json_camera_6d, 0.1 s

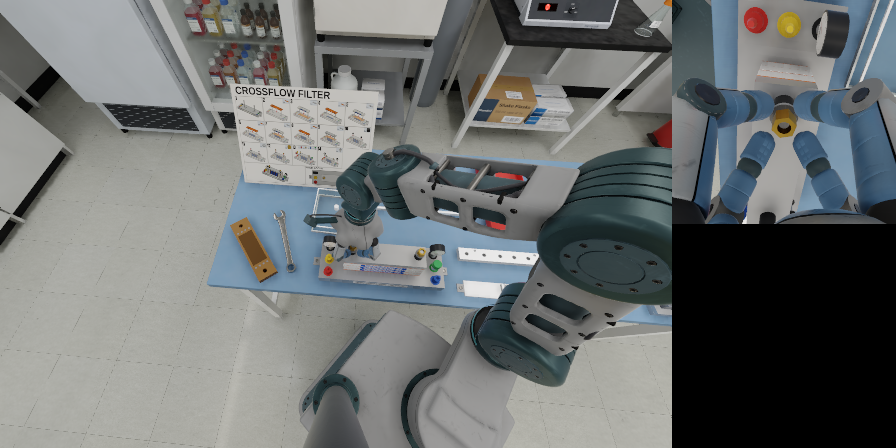R 44 53 653, -1 46 89, 68 -65 35, 29, tips 0 -24 157, 24 0 157, 0 24 157, -24 0 157. Base. Head 43 62. Camera 743, 0 -46 -89
{"arm": {"position": [0.044, 0.053, 0.653], "rotation": [-0.735, -0.604, 0.309, 0.678, -0.649, 0.345], "gripper": 0.029, "thumb": [0.000, -0.024, 0.157], "index": [0.024, 0.000, 0.157], "middle": [0.000, 0.024, 0.157], "ring": [-0.024, 0.000, 0.157]}, "base": [0.000, 0.000, 0.000], "head": [0.758, 1.087]}

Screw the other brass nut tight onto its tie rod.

{"arm": {"position": [0.044, 0.054, 0.653], "rotation": [-0.974, -0.202, 0.106, 0.228, -0.862, 0.453], "gripper": 0.029, "thumb": [0.000, -0.024, 0.157], "index": [0.023, 0.000, 0.157], "middle": [0.000, 0.024, 0.157], "ring": [-0.024, 0.000, 0.157]}, "base": [0.000, 0.000, 0.000], "head": [0.758, 1.087]}
